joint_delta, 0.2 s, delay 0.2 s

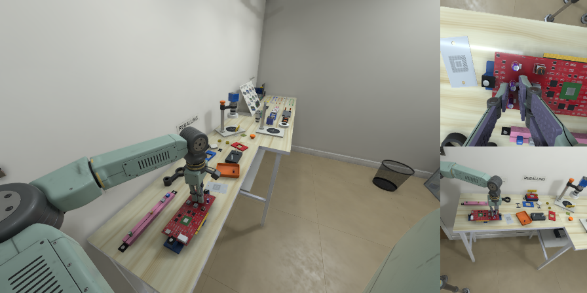R joints -32 106 83 114 73 89 58, 618 -200 53, 0 0 -100, -64 77 0, 16. Torso joints 618. Base. Camera 231 -48 521, 72 -46 -52, -54 -84 0

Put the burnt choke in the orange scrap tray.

R500505492496492507502501 B500500500
